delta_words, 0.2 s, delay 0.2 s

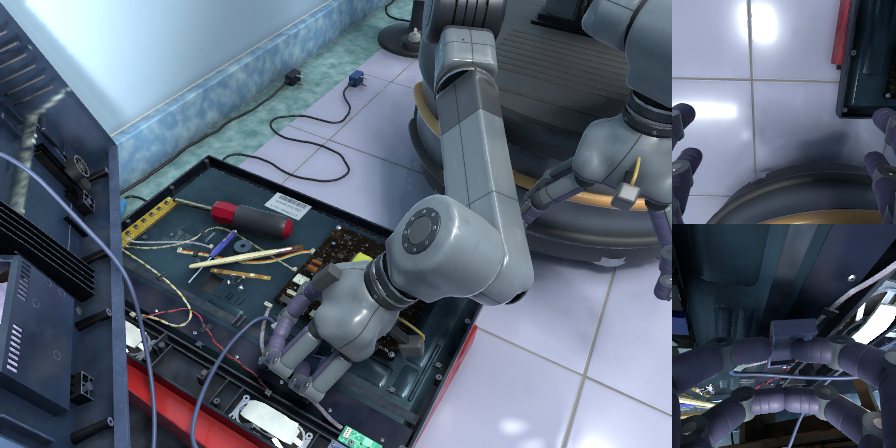R -51 572 371, -62 78 5, -21 -11 -97, 13, tips 23 -17 155, 22 15 156, -22 7 154, -22 -7 154. L 319 462 455, 0 100 0, -86 0 51, 151, tips 22 88 176, 22 -88 176, -22 -88 176, -22 88 176. Camera 666, 1 69 73, 100 -2 0

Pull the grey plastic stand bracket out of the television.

R down 5 away 1 ccw 1 tipright 1 close 13t500508495i499485490m500489493r500511493 L right 0
